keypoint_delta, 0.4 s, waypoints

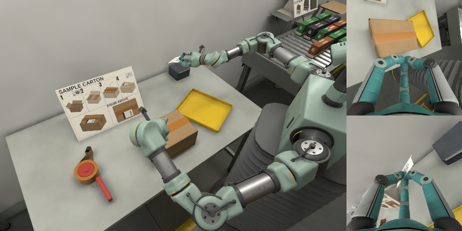R 96 762 1158, -75 39 54, 34 92 -20, 0, tips 0 -7 146, 6 4 146, -4 4 146. L -3 694 548, 21 73 66, 42 -67 61, 0, tips 0 8 144, 6 -3 143, -5 -3 143. Base. Camera 1015, 4 74 67, 100 -6 0

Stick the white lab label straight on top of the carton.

R452480398454493404486543408t500524484i474485478m528483475 L454612551537480502537491497t500503502i503497504m495497504 B500500500
